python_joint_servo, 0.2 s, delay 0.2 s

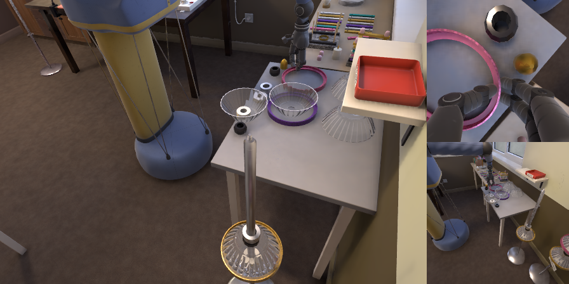R joints 88 -5 -114 73 -68 3 43, 760 215 767, 2 -3 -100, -60 80 -4, 2, tips 0 -13 175, 15 12 178, -15 12 178. Torso joints 725. Base. Camera 1082 -972 1500, -42 56 -71, 85 51 -10
arm.servo_j([1.532, -0.091, -1.988, 1.283, -1.186, 0.044, 0.749])
arm.gripper.move(0.002)
arm.move_thumb(0.000, -0.013, 0.175)
arm.move_index(0.015, 0.012, 0.178)
arm.move_middle(-0.015, 0.012, 0.178)
torso.move(0.725)
base.move(0.000, 0.000, 0.000)

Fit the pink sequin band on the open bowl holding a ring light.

arm.servo_j([1.588, -0.164, -2.023, 1.297, -1.271, 0.002, 0.836])
arm.gripper.move(0.000)
arm.move_thumb(0.000, 0.010, 0.162)
arm.move_index(0.015, -0.008, 0.168)
arm.move_middle(-0.015, -0.009, 0.168)
torso.move(0.724)
